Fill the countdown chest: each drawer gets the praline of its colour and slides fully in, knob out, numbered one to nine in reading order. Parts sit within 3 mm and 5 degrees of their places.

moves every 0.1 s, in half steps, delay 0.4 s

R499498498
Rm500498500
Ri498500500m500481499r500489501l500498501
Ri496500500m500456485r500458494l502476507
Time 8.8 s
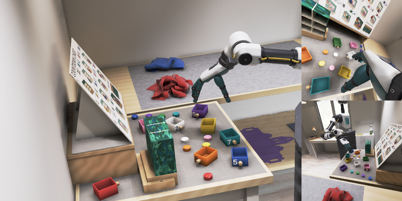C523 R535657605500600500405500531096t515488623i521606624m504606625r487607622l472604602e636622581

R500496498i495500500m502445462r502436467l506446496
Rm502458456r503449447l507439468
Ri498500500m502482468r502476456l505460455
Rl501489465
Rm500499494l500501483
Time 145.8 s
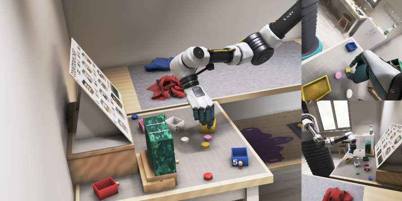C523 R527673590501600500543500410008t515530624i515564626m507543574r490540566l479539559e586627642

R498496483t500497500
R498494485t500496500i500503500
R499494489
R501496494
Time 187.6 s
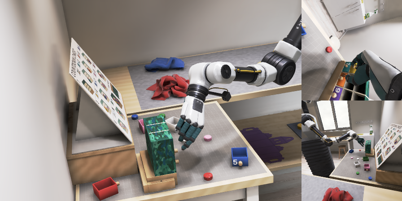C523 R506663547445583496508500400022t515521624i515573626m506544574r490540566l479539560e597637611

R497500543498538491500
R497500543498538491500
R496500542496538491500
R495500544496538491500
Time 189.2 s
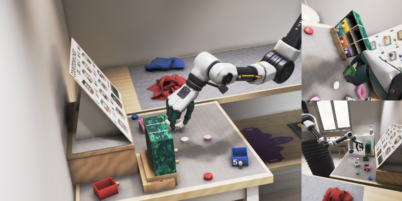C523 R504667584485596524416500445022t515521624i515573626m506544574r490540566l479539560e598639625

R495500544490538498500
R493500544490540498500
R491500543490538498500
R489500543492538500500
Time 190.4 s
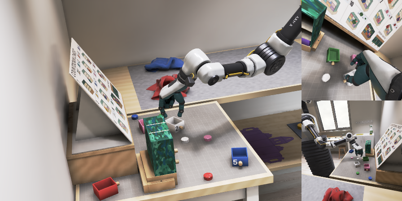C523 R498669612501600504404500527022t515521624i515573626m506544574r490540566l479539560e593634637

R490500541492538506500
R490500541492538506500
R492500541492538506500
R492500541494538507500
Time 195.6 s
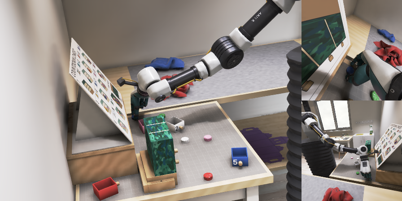C523 R460688655476597495480500598022t515521624i515573626m506544574r490540566l479539560e557626641

Ri500494500
Rt500504500i500496500
Rt500504500
Rt500501500
Rt500503499i500495499m500500498r500500498l500500498
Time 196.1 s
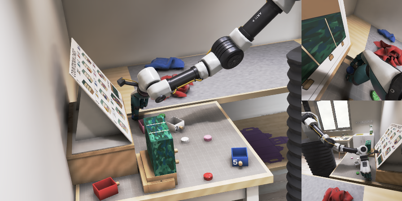C523 R460688655476597495480500598015t515525624i515567625m506544574r490540566l479539560e557626641

R504496501m500500497r500500497
Rt500505499i500494499m500500497l501500497
Rm500500497r500500497l501501498
Rm500500497r500501498l501501498
Rr500501498
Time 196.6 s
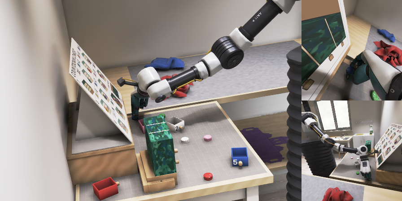C523 R460688656476597495480500598014t515526624i515565626m506544572r490540564l478539558e557627641

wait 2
R502488499
R504478499500498500500
R504456499
R507442498
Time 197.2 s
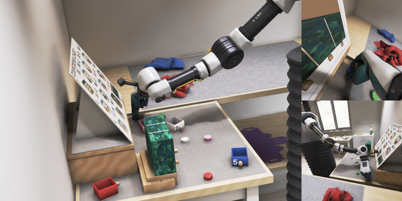C523 R460688656476597495480500598014t515526624i515564626m506544569r490541561l479540555e557627641

R514434485
R527442468500498500500
R541460444
R551478428500496500500
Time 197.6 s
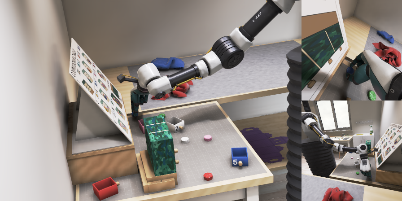C523 R461681655476597495479500598014t515526624i515565626m506544569r490541561l479540555e558627645

R558490416498496500500
R559492412498496500500
R561494412500496500500
R561494412500496500500
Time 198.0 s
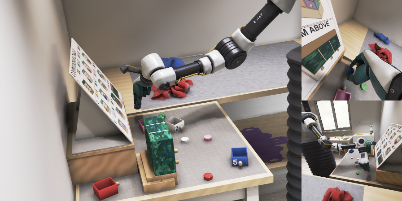C523 R469672643475597495477500597013t515526624i515564626m506544569r490541561l479540555e563631647

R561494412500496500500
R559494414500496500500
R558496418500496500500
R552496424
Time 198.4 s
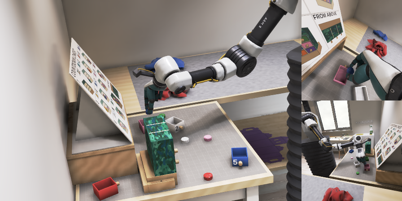C523 R480672627475597494475500597013t515526624i515564626m506544569r490541561l479540555e571638639

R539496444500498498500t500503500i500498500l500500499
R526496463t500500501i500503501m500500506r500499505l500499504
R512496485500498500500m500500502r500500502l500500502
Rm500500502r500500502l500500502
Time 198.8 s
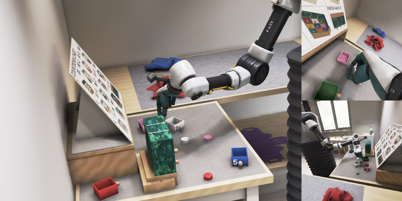C523 R492671609476597493473500596007t515530624i516560625m506544568r490541561l479540555e579642627

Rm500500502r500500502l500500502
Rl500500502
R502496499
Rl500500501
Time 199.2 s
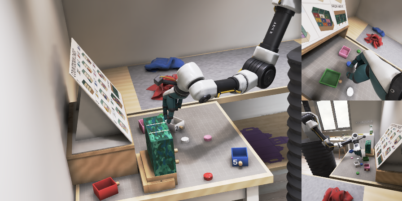C523 R494671606476597493471500596008t515530625i516563626m506544571r490541564l479540558e582643623

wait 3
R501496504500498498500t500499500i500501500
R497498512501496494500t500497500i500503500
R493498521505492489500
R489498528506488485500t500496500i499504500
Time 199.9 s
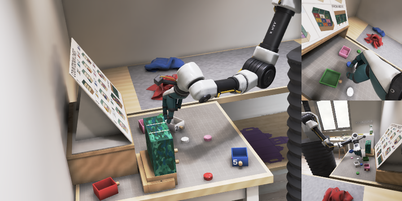C523 R494671605476597493471500596008t515530625i516563626m507543574r490540566l479539560e581643623

R487498534506486483500t500496500i499504500
R487500536506486483500t500496500i499504500
R487500534506486483500t500496500i500504500
R488500530508488484500t500497500i500503500
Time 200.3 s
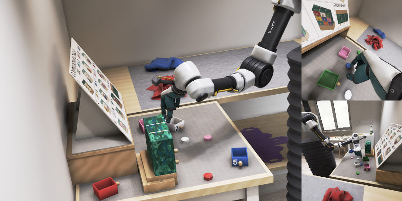C523 R493671609483598494466500594013t515527625i516566626m507543574r490540566l479539560e579642625

R492498523507492487500
R494498515504494493500
R498496508501496496500
R501496502
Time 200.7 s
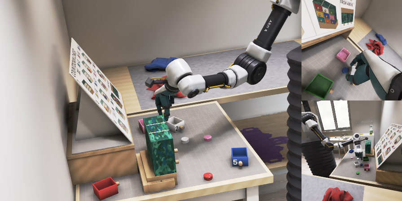C523 R490672616496600498458500591020t515523625i515571626m507543574r490540566l479539560e574640630

hold
hold
hold
hold
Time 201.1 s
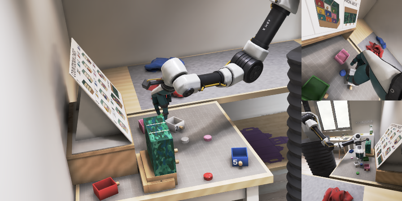C523 R489672619500600500455500589021t515522625i515572626m507543574r490540566l479539560e572639631

hold
R502510500
R504526501
R504546499
R504556499
R504552499
R504538501
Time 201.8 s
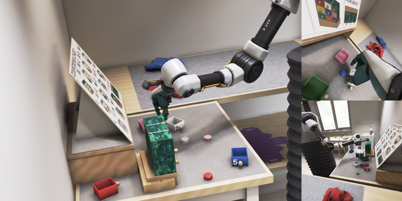C523 R489675619500600500455500589021t515522625i515572626m507543574r490540566l479539560e573639631

R502522500
R502512500
hold
hold
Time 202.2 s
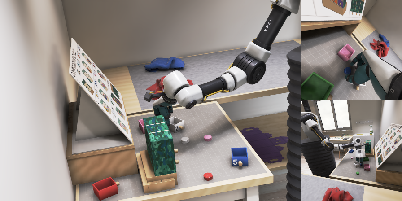C523 R490686619500600500455500589021t515522625i515572626m507543574r490540566l479539560e575640630

hold
Rt500507500i500493500
hold
Ri500493500
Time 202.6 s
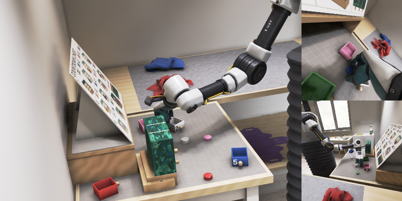C523 R490688619500600500455500589021t515522625i515572626m507543574r490540566l479539560e575641630

Rt500503499i500496499l500500499
Rt501505498i501494498m500500498r500500498l500500498
Rt501507498i501493498m500500497r500500497l500500497
Rm500500497
Rt500506499m500500497r500500497l501500498
Rm500500497l501501498
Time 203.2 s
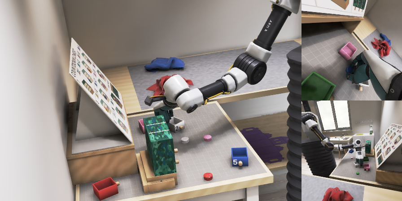C523 R490688619500600500455500589013t515527624i515566626m507543574r490540566l478540559e575641630

hold
Rr499501499
hold
R502490499502500500500
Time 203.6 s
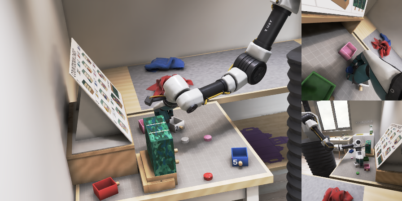C523 R490688619500600500455500589013t515527624i515565625m507544570r491540562l479540556e575641630

R502478499
R502456499
R508440500
R521434505500492500500
R539440510500486500500
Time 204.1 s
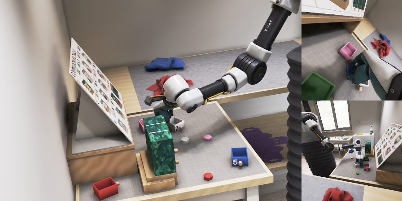C523 R490685619500600501455499589013t515527624i515565625m507544568r490541561l479541555e575640629

R558456517500478500500
R567472519500474500500
R560486517500478498500
R541492510500484498500
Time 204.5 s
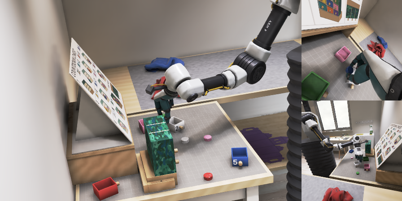C523 R495673620499600500449499586013t515527624i515565625m507544568r490541561l479541555e577642634

R519496505
hold
hold
hold
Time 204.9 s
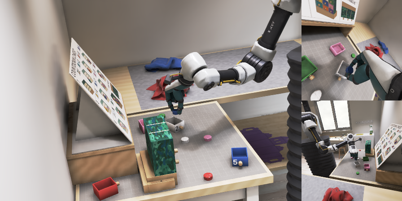C523 R504671623500600500438500578013t515527624i515565625m507544568r490541561l479541555e585645645

R502496499
B501502499
B502508498
B504518495
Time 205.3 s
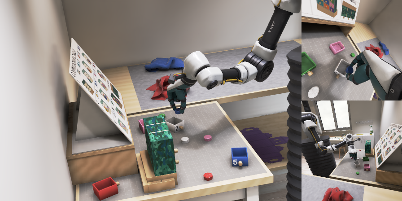C523 R505671623500600500437500578013t515527624i515565625m507544568r490541561l479541555e586645646

B507528492
B510538490
B513546488
B515553486
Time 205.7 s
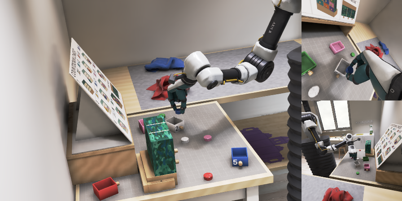C523 R506671622500600500438500578013t515527624i515565625m507544568r490541561l479541555e588645643

B516558484
B517563483
B519567482
B519568481
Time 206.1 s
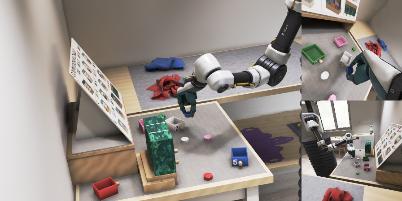C523 R518671607500600500441500581013t515527624i515565625m507544568r490541561l479541555e598645628

B519569481
B519568481
B519567482
B517561483
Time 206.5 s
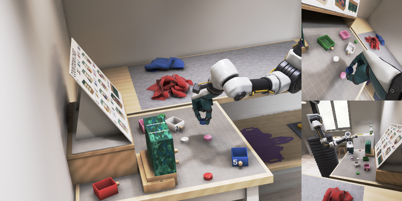C523 R529671591500600500445500583013t515527624i515565625m507544568r490541561l479541555e611645605

B516556485
B514550486
B511543488
B509535491
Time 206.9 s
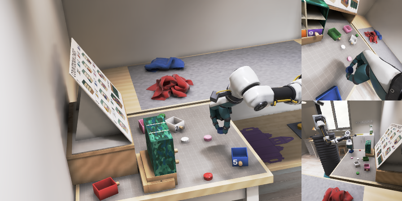C523 R542671569500600501450500586013t515527624i515565625m507544568r490541561l479541555e624645582

B507525494
B504516496
hold
hold
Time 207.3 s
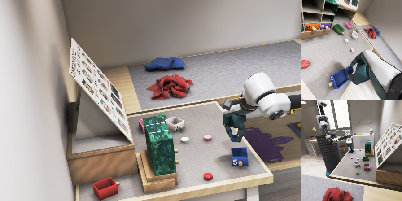C523 R548671558500600501452500588013t515527624i515565625m507544568r490541561l479541555e631645566

hold
hold
hold
hold
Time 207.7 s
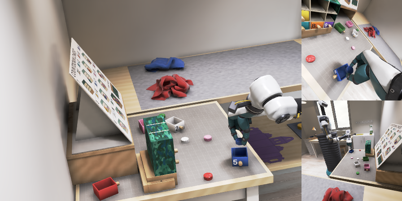C523 R550671555500600500453500588013t515527624i515565625m507544568r490541561l479541555e633645562

hold
hold
hold
hold
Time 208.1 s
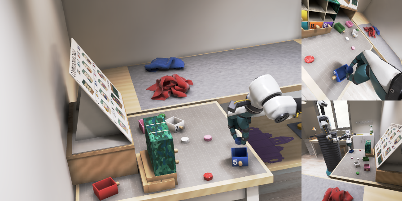C523 R550671555500600501453500588013t515527624i515565625m507544568r490541561l479541555e633645562

hold
hold
R502510499
R500524498
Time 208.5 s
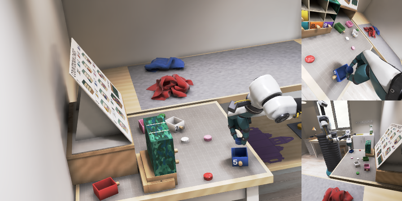C523 R550671555500600500453500588013t515527624i515565625m507544568r490541561l479541555e633645562

R500538500
R500540500
R502534499
R502522499
R500512498500502502500
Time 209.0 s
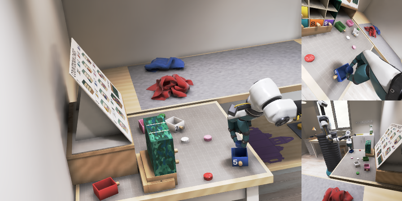C523 R550676555500600500453500588013t515527624i515565625m507544568r490541561l479541555e634646562

R500508500t500505499i500496499
Rt500502500i500499500
R502498499t500499500i500501500
Rt500497500i500503500
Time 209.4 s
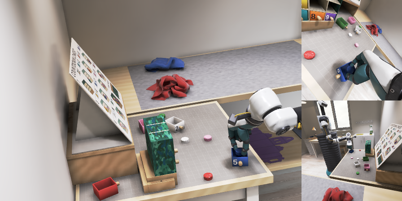C523 R550682555500600500453500588013t515527624i515565625m507544568r490541561l479541555e636647561

Rt500497500
hold
Ri500501500m500500502r500500501l500499501
Ri500501500r500500502
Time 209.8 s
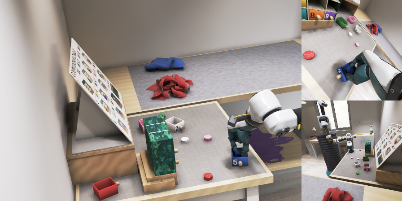C523 R550682555500600500454500589016t515525624i515568626m507544568r490541561l479541555e636647561

Rm500500502l500500502
Rl500500501
Rm500500501r500500501
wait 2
Rt500504499i500496499m499500503r500500502l501499502
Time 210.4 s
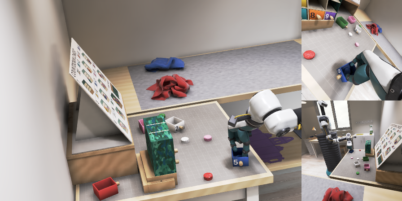C523 R550682555500600500454500589018t515524624i515570626m507543571r490541563l478540557e636647561

Rt500505499i500495499m500500501r500500501l501500500
Rt500503500i500497500m500500502r500500502l501500502
Rt500503500i500497500m500500499r500500499l500500499
Rt500498500i500501500m500500502r500500501l500499501
Rt500499500i500501500
hold
Rr500500501
R500490500
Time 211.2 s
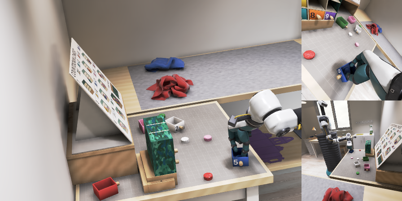C523 R550682555500600500454500589014t515527624i515567625m507543574r490540566l479539559e636647561

R500482500500498500500
R500474502
R499472504
R497478503500498500500
R497486503t500497500i500503500
R497494505500496500500
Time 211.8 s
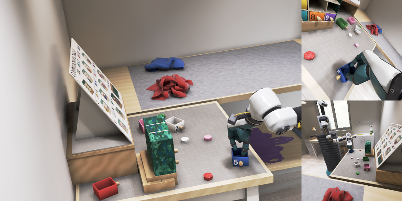C523 R549680555500600500453500588014t515527624i515567625m507543574r490540566l479539559e636646562

R494496507t500495500i500505500
R494498507500496500500
R494498507t500495500i499505500
R497498505500496500500
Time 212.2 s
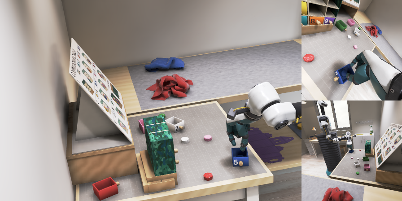C523 R548677557500600500451500587017t515524624i515569625m507543574r490540566l479539559e634645564

R497496505t501494500i500505500
R497496505500496500500t500496500i500504500
R494498507t500495500i500505500
R494498507500498500500t500496500i500504500
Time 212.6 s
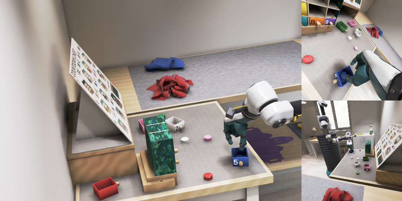C523 R547677558500600500449500586024t515520624i515574625m507543574r490540566l479539559e634645566

R495496505500498500500t500495500i500505500
R497496505502496500500t500495500i500504500
R497498505t500495500i500505500
R496498507500496500500t500496500i500504500
